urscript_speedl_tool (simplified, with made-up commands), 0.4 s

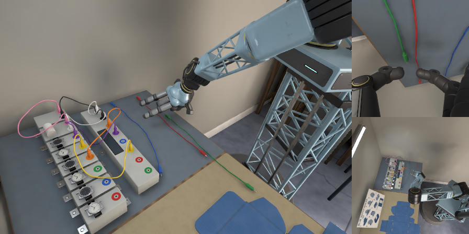R 15 561 777, -37 87 31, -86 -20 -48, 23, tips 0 -25 158, 30 125 157, 0 22 160, -30 125 157. Base. Camera 612, 6 61 79, 100 -9 0

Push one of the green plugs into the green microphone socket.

speedl(in_tool([0.017, -0.015, 0.036, 0.02, -0.02, -0.07]), a=5)
rq_move(216)
set_thumb([0.000, 0.000, 0.000])
set_index([0.000, 0.000, 0.000])
set_middle([0.000, 0.000, 0.000])
set_ring([0.000, 0.000, 0.000])
set_base([0.000, 0.000, 0.000])
